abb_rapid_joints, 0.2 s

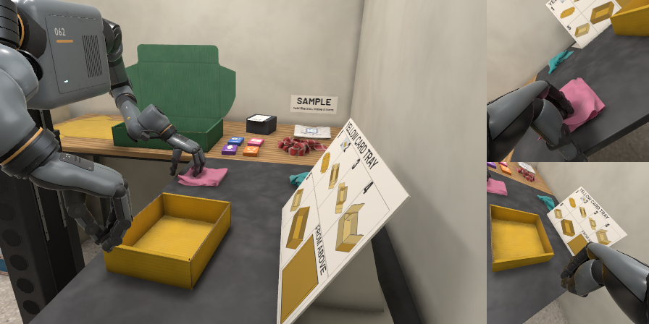R joints 96 125 -120 123 116 -33 -36, 421 -445 180, 0 1 -100, 84 54 0, 0, tips 17 42 123, 24 53 124, 6 50 125, -13 51 121. L joints -23 51 -46 131 -30 -54 72, 350 172 17, 14 -1 -99, -99 2 -14, 65, tips 15 21 118, 25 -60 124, 6 -60 124, -14 -61 121. Torso joints 703. Base. Camera 681 -813 444, -14 92 -35, 99 16 1
T_ROB_R: MoveAbsJ [95.8,125.1,-119.8,123.2,115.6,-33.4,-36.2], vmax, fine, tool0;
T_ROB_R: g_MoveTo 0.0;
T_ROB_R: Set_thumb [16.7,41.9,122.6];
T_ROB_R: Set_index [24.0,53.1,124.4];
T_ROB_R: Set_middle [5.6,50.4,124.7];
T_ROB_R: Set_ring [-13.0,51.5,120.8];
T_ROB_L: MoveAbsJ [-23.3,51.4,-46.2,130.6,-29.6,-54.0,72.1], vmax, fine, tool0;
T_ROB_L: g_MoveTo 64.8;
T_ROB_L: Set_thumb [14.7,20.9,118.4];
T_ROB_L: Set_index [24.7,-60.3,124.2];
T_ROB_L: Set_middle [5.6,-60.5,124.3];
T_ROB_L: Set_ring [-13.8,-61.0,120.9];
Set_torso [703.5];
Set_base [0.0,0.0,0.0];

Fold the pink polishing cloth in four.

T_ROB_R: Set_thumb [16.8,43.0,122.2];
T_ROB_R: Set_index [24.0,50.9,123.6];
T_ROB_R: Set_middle [5.6,50.0,124.5];
T_ROB_R: Set_ring [-12.6,51.5,120.8];
T_ROB_L: MoveAbsJ [-26.0,51.2,-45.8,130.1,-34.4,-51.5,74.6], vmax, fine, tool0;
T_ROB_L: g_MoveTo 64.6;
T_ROB_L: Set_thumb [14.8,20.9,118.7];
T_ROB_L: Set_index [25.1,-60.6,124.8];
T_ROB_L: Set_middle [5.6,-60.5,124.5];
T_ROB_L: Set_ring [-14.2,-61.0,120.9];
Set_base [-0.1,0.0,0.0];
